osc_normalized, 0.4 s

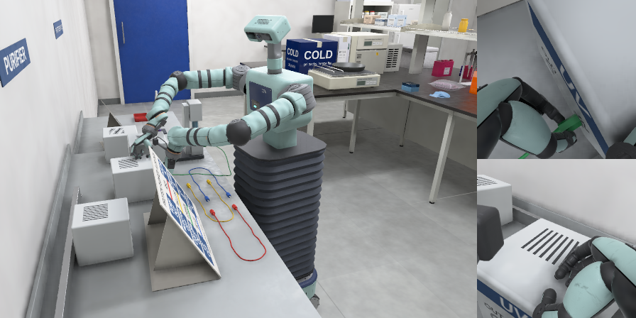R 609 -28 986, 1 57 -82, 100 -1 1, 9, tips 16 23 88, 15 52 89, 5 36 60. L 554 -29 905, 31 -73 -61, -9 -66 74, 6, tips 15 -27 104, 13 -54 106, 6 -38 53. Base. Camera 939 1373 1582, -44 -81 -39, -88 47 1

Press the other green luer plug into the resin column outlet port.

[-0.002, 0.000, 0.009, 0.000, 0.000, 0.000, 0.76, -0.003, -0.028, 0.014, -0.005, 0.034, 0.016, 0.000, 0.000, -0.026, -0.005, 0.009, 0.012, 0.000, 0.000, 0.000, 0.67, -0.008, 0.026, 0.007, 0.003, -0.012, 0.000, 0.002, 0.009, 0.048, 0.000, 0.000, 0.000]
